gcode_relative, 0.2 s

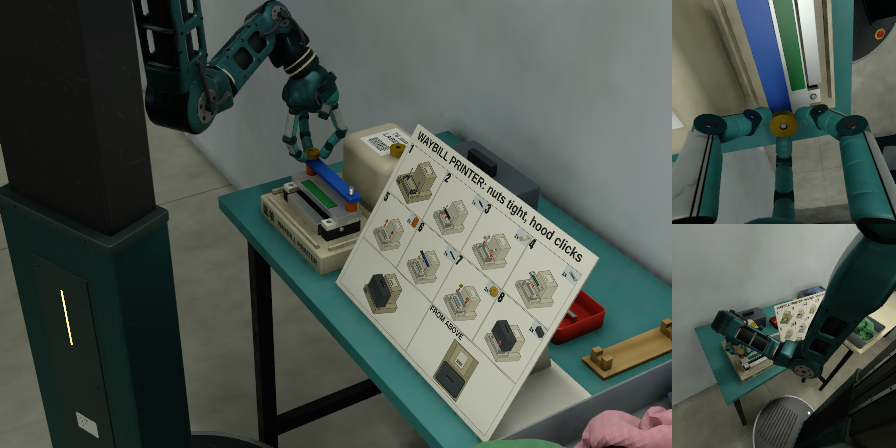R 382 -18 133, 0 0 -100, -39 92 0, 28, tips 0 -23 152, 19 11 152, -18 11 151. Base. Camera -841 -956 994, 68 49 -55, 59 -81 0

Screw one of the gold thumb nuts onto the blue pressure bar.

G91 G1 X0.0 Y0.0 Z0.0 A-0.1 B-0.1 C20.5 S28.2
